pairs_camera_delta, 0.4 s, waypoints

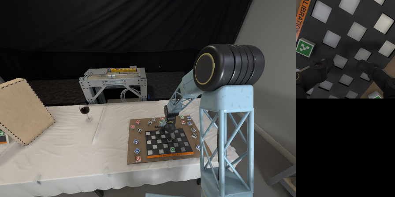R 154 307 872, 0 81 58, -51 -50 70, 41, tips 0 -33 176, 30 120 161, 0 31 178, -30 119 162. Base. Head 5 35. Camera 1583, 0 -82 -58

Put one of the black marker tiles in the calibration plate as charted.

position x=-43 y=-63 z=+89 rotation rx=+0.3 ry=-25.0 rz=-18.0 grip=+1 thumb thumb_x=+0 thumb_y=+0 thumb_z=+1 index index_x=+0 index_y=+5 index_z=-4 middle middle_x=+0 middle_y=-1 middle_z=+0 ring ring_x=+0 ring_y=+5 ring_z=-5 | base forward=+0 left=+0 turn_left=+0.0
